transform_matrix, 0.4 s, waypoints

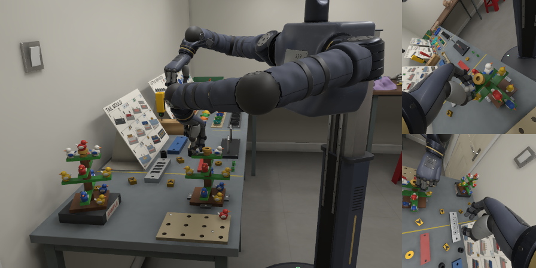R 420 -300 1131, 0 0 -100, 88 47 0, 25, tips 15 27 125, 24 67 125, 6 67 125, -10 40 66, -22 39 59. L 429 -65 979, 4 -2 -100, 66 75 2, 15, tips 15 -30 124, 24 -60 125, 6 -60 126, -10 -43 56, -22 -42 51. Base. Camera 717 947 1374, -28 -91 -31, -95 30 -3
right matrix: -0.467 0.884 -0.003 0.420 0.884 0.467 -0.001 -0.300 0.001 -0.003 -1.000 1.131; gripper: 0.025; thumb: 0.015 0.027 0.125; index: 0.024 0.067 0.125; middle: 0.006 0.067 0.125; ring: -0.010 0.040 0.066; little: -0.022 0.039 0.059
left matrix: -0.751 0.659 0.043 0.429 0.659 0.752 -0.016 -0.065 -0.043 0.017 -0.999 0.979; gripper: 0.015; thumb: 0.015 -0.030 0.124; index: 0.024 -0.060 0.125; middle: 0.006 -0.060 0.126; ring: -0.010 -0.043 0.056; little: -0.022 -0.042 0.051
base: 0.000 0.000 0.000

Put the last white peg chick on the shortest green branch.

right matrix: -0.467 0.884 -0.003 0.419 0.884 0.467 -0.001 -0.300 0.001 -0.003 -1.000 1.131; index: 0.024 0.066 0.125; little: -0.021 0.039 0.059
left matrix: -0.751 0.659 0.043 0.429 0.659 0.752 -0.016 -0.065 -0.043 0.016 -0.999 0.976; gripper: 0.000; thumb: 0.015 -0.036 0.122; index: 0.024 -0.058 0.125; middle: 0.006 -0.057 0.124; little: -0.021 -0.042 0.051
